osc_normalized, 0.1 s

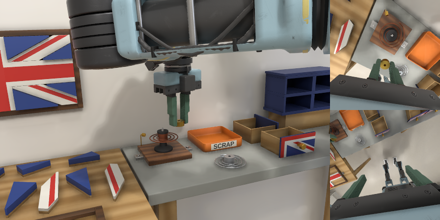R 361 59 376, 0 0 -100, 0 -100 0, 110. L 542 358 116, 1 1 -100, 45 -89 0, 24. Camera -129 503 317, 96 -16 -25, -17 -98 -4

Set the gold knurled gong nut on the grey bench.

[0.000, 0.000, 0.000, 0.000, 0.000, 0.000, -1.00, -0.068, -0.032, -0.096, -0.007, 0.012, -0.055, 0.99]
